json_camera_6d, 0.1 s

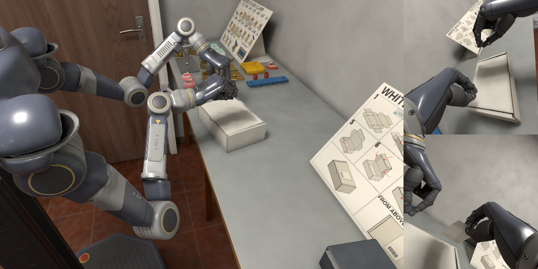R 93 -126 814, 78 25 57, 50 -80 -34, 0, tips 15 41 124, 24 52 124, 7 52 125, -10 43 56, -22 42 51. L 69 -179 958, 20 83 51, -80 -17 58, 0, tips 15 -42 124, 24 -50 125, 6 -51 125, -10 -41 61, -21 -40 54. Base. Camera 598, -3 -78 -62
{"right": {"position": [0.093, -0.126, 0.814], "rotation": [-0.376, -0.546, 0.749, 0.496, -0.801, -0.336], "gripper": 0.000, "thumb": [0.015, 0.041, 0.124], "index": [0.024, 0.052, 0.124], "middle": [0.007, 0.052, 0.125], "ring": [-0.010, 0.043, 0.056], "little": [-0.022, 0.042, 0.051]}, "left": {"position": [0.069, -0.179, 0.958], "rotation": [-0.573, 0.525, -0.630, -0.795, -0.169, 0.582], "gripper": 0.000, "thumb": [0.015, -0.042, 0.124], "index": [0.024, -0.050, 0.125], "middle": [0.006, -0.051, 0.125], "ring": [-0.010, -0.041, 0.061], "little": [-0.021, -0.040, 0.054]}, "base": [0.000, 0.000, 0.000]}

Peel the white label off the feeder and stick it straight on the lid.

{"right": {"position": [0.084, -0.136, 0.851], "rotation": [-0.390, -0.543, 0.744, 0.493, -0.805, -0.329], "gripper": 0.000, "thumb": [0.017, 0.051, 0.120], "index": [0.022, 0.046, 0.122], "middle": [0.006, 0.046, 0.123], "ring": [-0.011, 0.043, 0.055], "little": [-0.022, 0.042, 0.051]}, "left": {"position": [0.069, -0.179, 0.958], "rotation": [-0.573, 0.524, -0.630, -0.795, -0.168, 0.582], "gripper": 0.000, "thumb": [0.015, -0.045, 0.123], "index": [0.023, -0.048, 0.124], "middle": [0.006, -0.049, 0.124], "ring": [-0.010, -0.041, 0.060], "little": [-0.021, -0.041, 0.054]}, "base": [0.000, 0.000, 0.000]}
